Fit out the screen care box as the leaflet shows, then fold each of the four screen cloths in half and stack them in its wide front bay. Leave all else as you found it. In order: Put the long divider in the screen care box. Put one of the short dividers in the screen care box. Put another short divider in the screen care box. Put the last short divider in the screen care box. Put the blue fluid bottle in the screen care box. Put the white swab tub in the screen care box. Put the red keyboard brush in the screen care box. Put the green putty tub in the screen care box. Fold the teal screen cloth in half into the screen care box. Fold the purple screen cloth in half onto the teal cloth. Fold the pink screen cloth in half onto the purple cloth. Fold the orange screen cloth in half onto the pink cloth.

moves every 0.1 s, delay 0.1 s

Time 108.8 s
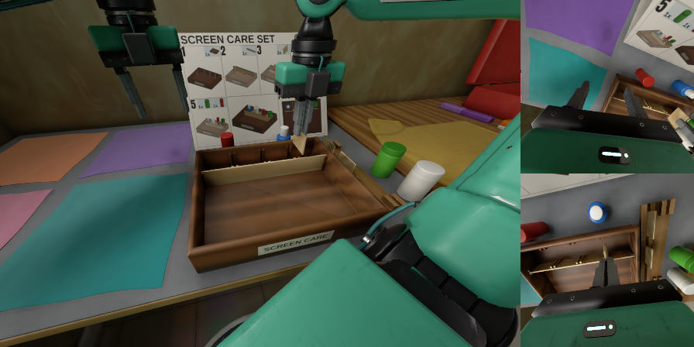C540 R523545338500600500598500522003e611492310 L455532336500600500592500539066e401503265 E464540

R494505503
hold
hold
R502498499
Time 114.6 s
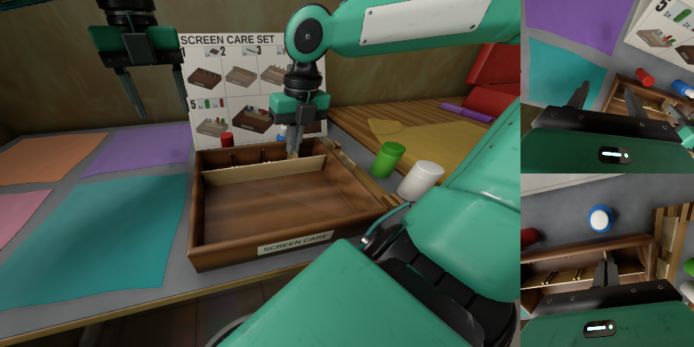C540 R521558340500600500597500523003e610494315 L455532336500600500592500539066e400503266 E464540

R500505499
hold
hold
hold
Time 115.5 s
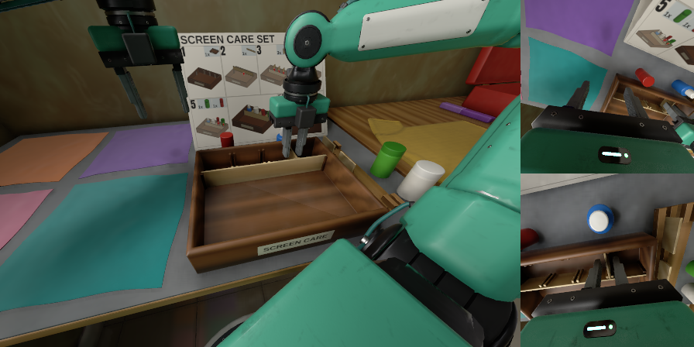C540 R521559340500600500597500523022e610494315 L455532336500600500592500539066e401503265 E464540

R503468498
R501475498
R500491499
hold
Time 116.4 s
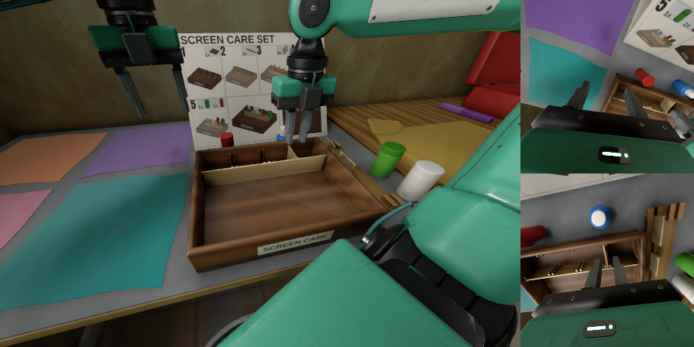C540 R522550340500600500597500523022e613495311 L455532336500600500592500539066e401503265 E464540

R544498491
R543498491
R542498491500501499500
R540500491e527538487
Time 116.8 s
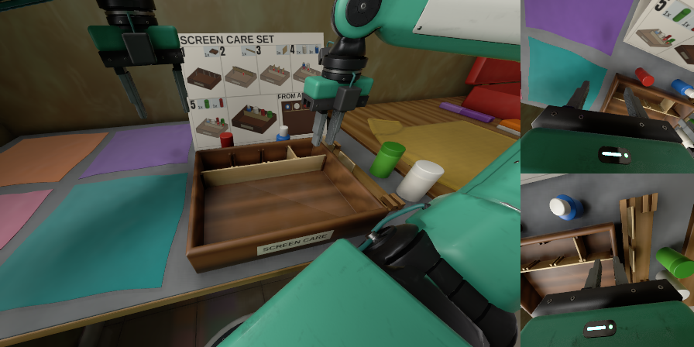C540 R541550336499600500597501523022e629514308 L455532336500600500592500539066e400503266 E464540

R529507493e519522482
R516513495e511507482
R507510497e504500489
hold
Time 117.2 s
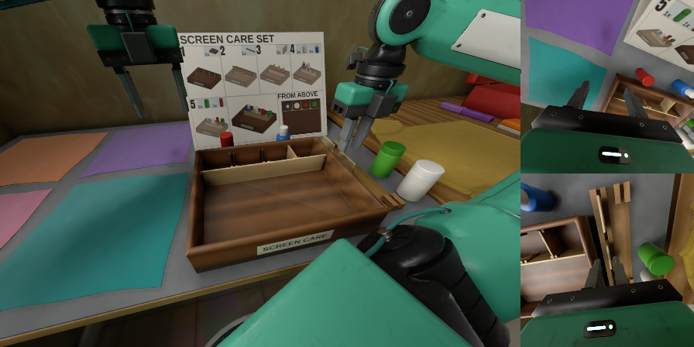C540 R551553334499600500598501522022e635520301 L455532336500600500592500539066e400503266 E464540

hold
hold
R500507499
R500516499
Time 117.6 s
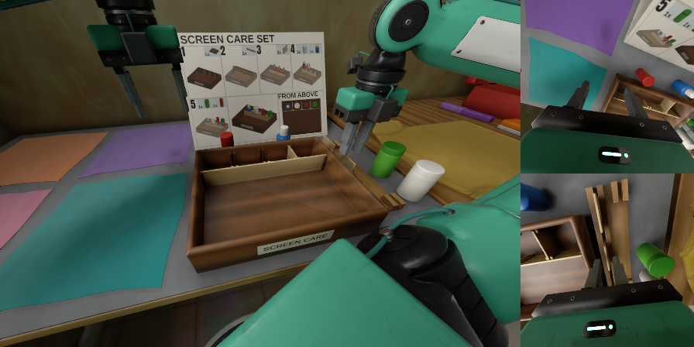C540 R552554334500600500598500522022e636521301 L455532336500600500592500539066e400503266 E464540

R500519499
R500517499
R500510499
hold
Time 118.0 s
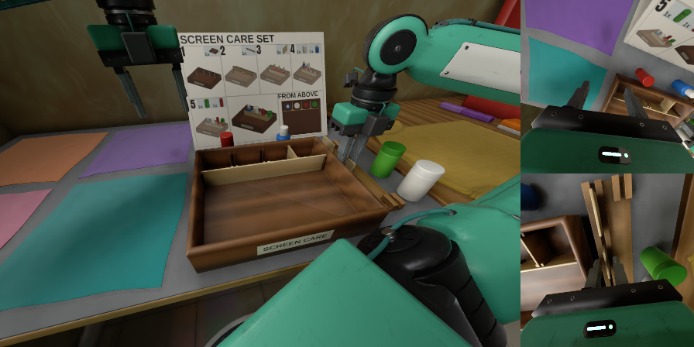C540 R552562334500600499598500522022e637524302 L455532336500600500592500539066e400503266 E464540

hold
R500499499501500500478
R500499499
hold
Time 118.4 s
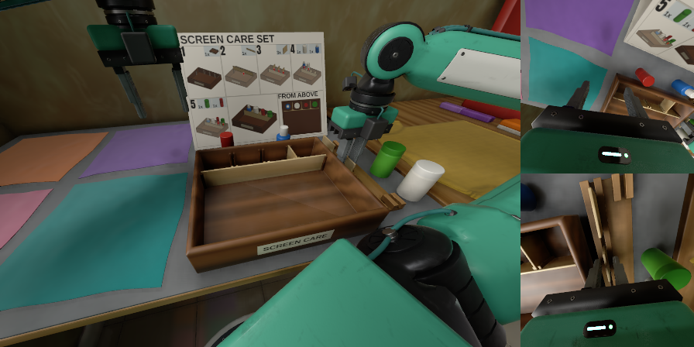C540 R552562334500600500598500522008e637524302 L455532336500600500592500539066e400503265 E464540

hold
hold
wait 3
R500488499
R499476499
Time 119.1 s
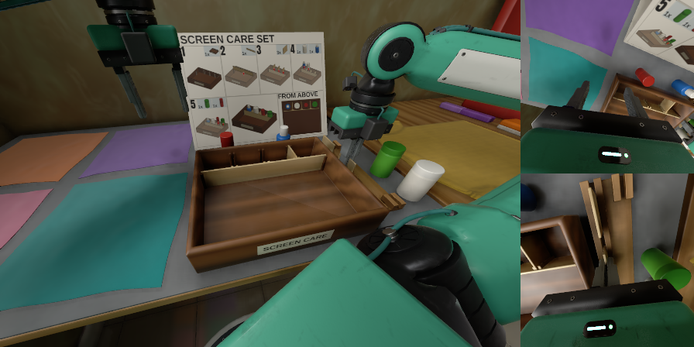C540 R552560334500600500598500522003e637523301 L455532336500600500592500539066e400503265 E464540

R497464499
R492459499
R475472500
R459489500
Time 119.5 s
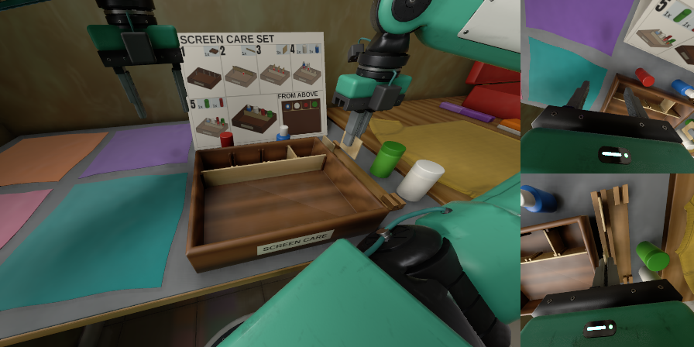C540 R547546334500600500598500522003e630511301 L455532336500600500592500539066e400503266 E464540

R450498501
R449499501
R449499500500499501500e458466519
R450499500e461481532
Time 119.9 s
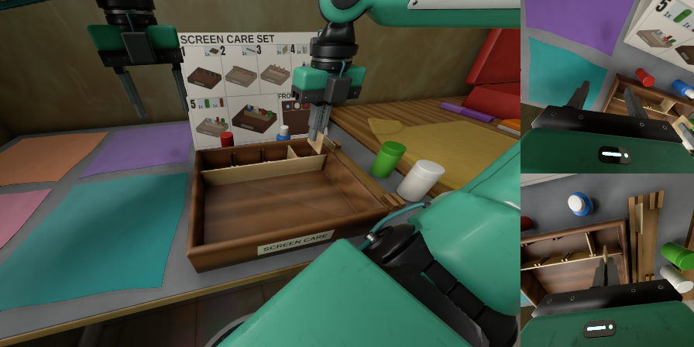C540 R525545335501600500597499523003e613492306 L455532336500600500592500539066e401503266 E464540

R450499501e461491540
R452500501e461495540
R467502500e473500528
R482503500e486503518
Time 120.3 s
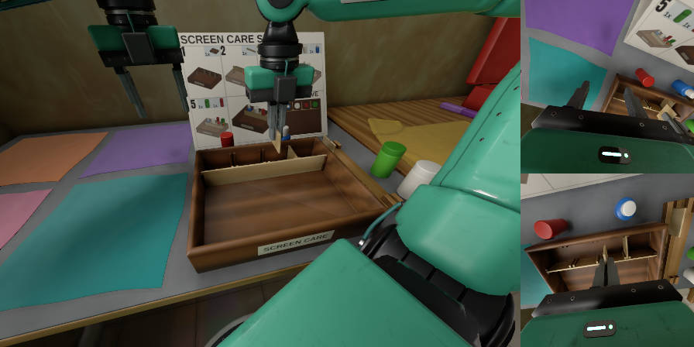C540 R507546336501600500597499523003e598489321 L455532336500600500592500539066e401503265 E464540

R491504499e493505513
R492504499e493504511
R494503499
hold
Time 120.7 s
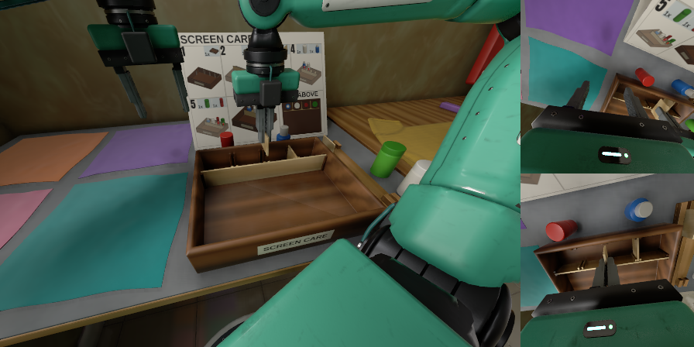C540 R503547336500600500597500523003e596490324 L455532336500600500592500539066e401503265 E464540

R500499499
hold
hold
hold
R500500498500499500500
